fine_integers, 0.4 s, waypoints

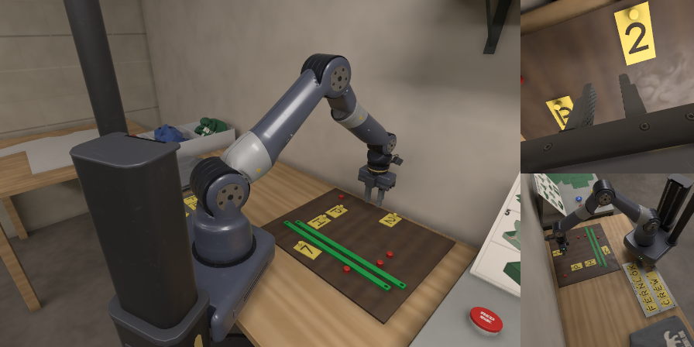R 530 -315 80, 6 -4 -100, -41 -91 1, 32. Base. Camera -420 -342 625, 80 40 -45, 44 -90 -1
52979,-31549,8026,30430,-6570,969,3197,0,0,0

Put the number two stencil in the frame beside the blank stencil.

56635,-38988,5750,30341,-6557,1161,3197,-7,3,1
